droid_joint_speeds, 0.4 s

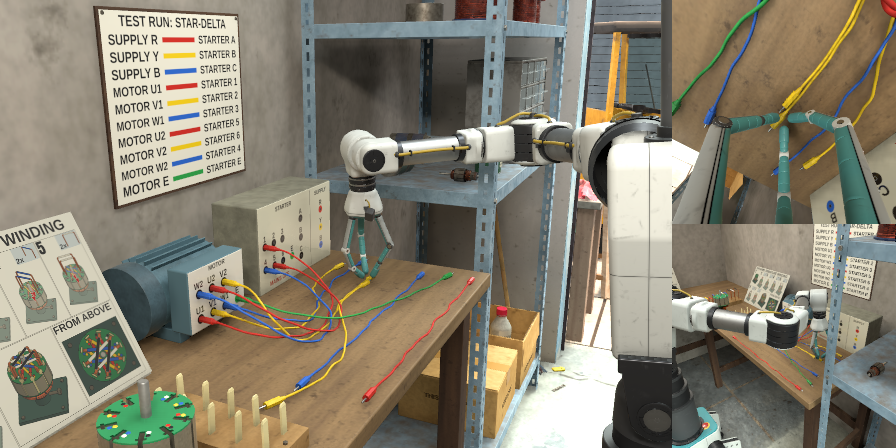R joints 87 63 -86 101 81 -91 36, 594 -425 22, -1 -10 -100, 100 3 -1, 14, tips 0 -14 199, 12 7 198, -10 6 198. Torso joints 274. Base. Camera 74 900 533, 40 -88 -27, -91 -41 -1

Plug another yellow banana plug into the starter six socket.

[-0.04, -0.01, -0.01, -0.02, -0.02, 0.04, -0.01, 0.91, 0.000, -0.001, 0.002, 0.006, 0.004, 0.004, -0.003, 0.001, 0.004, 0.000, 0.000, 0.000, 0.000]
